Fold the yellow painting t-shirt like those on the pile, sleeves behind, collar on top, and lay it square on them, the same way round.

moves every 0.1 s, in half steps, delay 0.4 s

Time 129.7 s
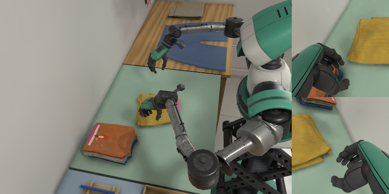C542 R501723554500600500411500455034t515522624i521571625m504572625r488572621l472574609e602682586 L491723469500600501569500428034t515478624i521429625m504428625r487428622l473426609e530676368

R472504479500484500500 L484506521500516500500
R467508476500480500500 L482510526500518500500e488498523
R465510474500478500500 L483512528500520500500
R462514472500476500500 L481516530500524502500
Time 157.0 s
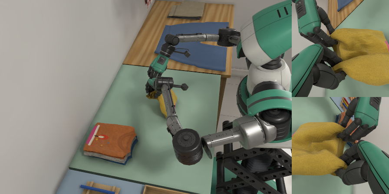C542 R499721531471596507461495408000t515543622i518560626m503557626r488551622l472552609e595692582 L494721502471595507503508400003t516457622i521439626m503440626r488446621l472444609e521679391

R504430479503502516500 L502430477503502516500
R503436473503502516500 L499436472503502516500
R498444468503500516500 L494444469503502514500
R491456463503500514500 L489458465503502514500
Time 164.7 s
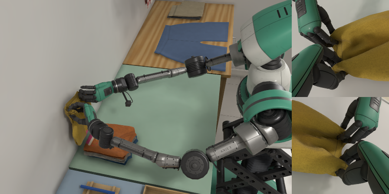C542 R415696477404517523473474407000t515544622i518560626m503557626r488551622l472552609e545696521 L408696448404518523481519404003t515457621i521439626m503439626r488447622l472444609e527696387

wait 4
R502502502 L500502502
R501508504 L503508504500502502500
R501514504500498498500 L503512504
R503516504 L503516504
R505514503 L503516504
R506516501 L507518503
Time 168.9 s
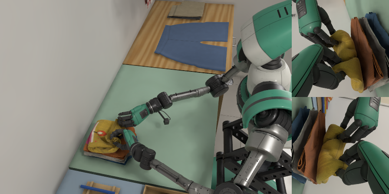C542 R456732467413544520467476409000t515543622i518560626m503557626r488551622l472552609e575730524 L449732438412543521485517403003t515457621i521439626m503439626r488447622l472444609e551698354

hold
hold
L502498500
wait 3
Re492494514
Re480482536
Re471470554
Re466462557
Re465456553
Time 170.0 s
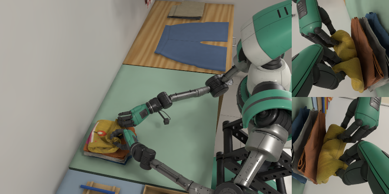C542 R456732467413544520467476409000t515543622i518560626m503557626r488551622l472552609e574730524 L449732438412543521485517403003t515457621i521439626m503440626r488447622l472444609e551698354

Re464452549
R500498500e466448545
Re465444541
Re466444535
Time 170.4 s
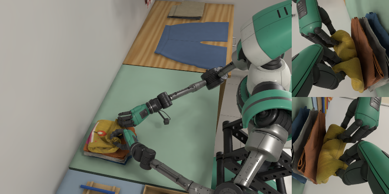C542 R456732467413544521467477409000t515543622i518560626m503557626r488551622l472552609e568723535 L449732438412543521485517403003t515457621i521439626m503440626r488447622l472444609e551698354

hold
hold
hold
hold
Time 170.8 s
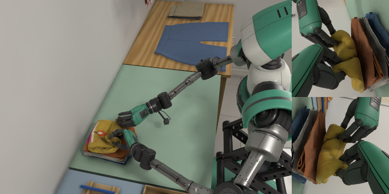C542 R456732467413544521467477409000t515543622i518560626m503557626r488551622l472552609e561712543 L449732438412543521485517403003t515457621i521439626m503440626r488447622l472444609e551698354

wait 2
R504502499 L502500500500498498500
R508504499e503498504 L506502499
R510506500 L509504496
R512506500 L513508495
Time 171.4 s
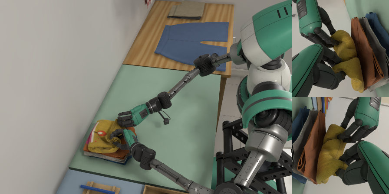C542 R456732467413544521467476409000t515543622i518560626m503557626r488551622l472552609e560711544 L449732438412543521485517403003t515457621i521439626m503440626r488447622l472444609e551698354

R514508497 L513508495
R514508497 L511508496
R512506500 L509506496
R510506500 L509506496
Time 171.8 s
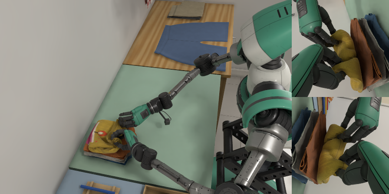C542 R457733467413544521467476409000t515543622i518560626m503557626r488551622l472552609e561711544 L450733437413544520486517403003t515457621i521439626m503440626r488447622l472444609e551697353

hold
hold
hold
hold
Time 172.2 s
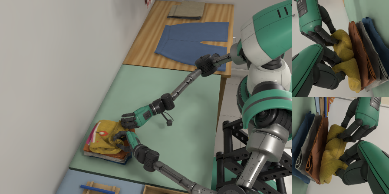C542 R460734467413544521467476409000t515543622i518560626m503557626r488551622l472552609e563713545 L452734437413544521486517403003t515457621i521439626m503439626r488447622l472444609e553698352

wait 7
R496494501501500504500 L496494501500500502500
R490488502 L490488502501500504500
R484482503503500506500 L485482505501500506500
R478476504503500507500 L479478506501500508500
R474474505502500510500 L475476507501500508500
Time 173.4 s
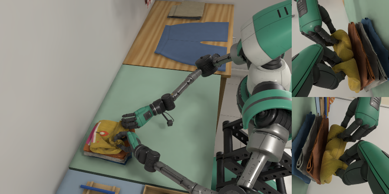C542 R460734467412543521467476409000t515543622i518560626m503557626r488551622l472552609e563713545 L452734437412544521486517403003t515457621i521439626m503439626r488447622l472444609e553698352

R471474507502500510500 L471474507502500510500
R469474508502500510500 L467474508502500510500
R467476508502500510500 L467476508502500510500
R465476509501500508500 L465476509502500510500
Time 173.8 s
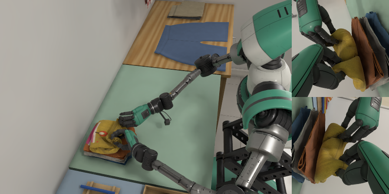C542 R455730468410539521468476408000t515543622i518560626m503557626r488551622l472552609e561712544 L448730438411539521485517403003t515457621i521439626m503439626r488447622l472444609e552700354

R465478511501500508500 L467478508503500507500e482512524
R467480510501500508500 L469480510503500507500
R473486507501500508500 L471484507501500508500
R477486506 L475488509501500506500
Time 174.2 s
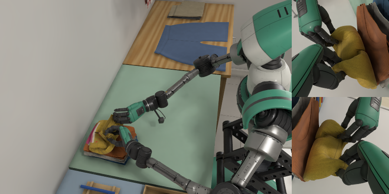C542 R449725469408533522470475408000t515543622i518560626m503557626r488551622l472552609e559711541 L441725439408533522483517403003t515457621i521439626m503439626r488447622l472444609e549704359

R483490505501500504500 L480490504501500504500
R490494502
R498498500
hold
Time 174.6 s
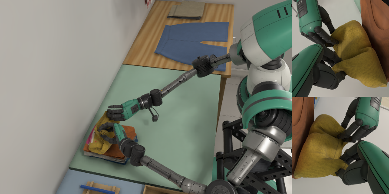C542 R443722471407528522471475408000t515544622i518560626m503557626r488551622l472552609e557710539 L435722441407528522482518403003t515457621i521439626m503439626r488447622l472444609e546706363

hold
hold
hold
R496492501 L494490503
R490484502502500502500 L491482504500498502500
